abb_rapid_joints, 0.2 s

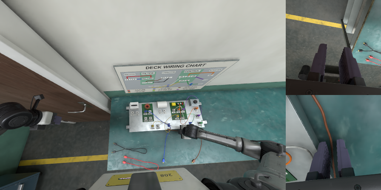R joints 10 63 -75 117 28 -59 163, 197 -312 29, 0 0 -100, -100 9 0, 15. L joints 57 97 -75 132 81 -74 36, 300 450 337, 0 0 -100, 0 -100 0, 24. Torso joints 608. Base. Head -4 69. Camera 216 -4 851, 36 -2 -93, -6 -100 0
T_ROB_R: MoveAbsJ [9.8,62.6,-74.5,116.8,27.7,-59.4,162.8], vmax, fine, tool0;
T_ROB_R: g_MoveTo 14.7;
T_ROB_L: MoveAbsJ [57.4,97.3,-75.0,131.8,81.2,-74.3,36.4], vmax, fine, tool0;
T_ROB_L: g_MoveTo 24.0;
Set_torso [607.5];
Set_base [0.0,0.0,0.0];
Set_head [-3.6,68.8];

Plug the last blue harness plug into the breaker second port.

T_ROB_R: MoveAbsJ [9.5,61.5,-74.8,114.3,27.3,-58.0,161.4], vmax, fine, tool0;
Set_base [0.0,-0.1,0.0];
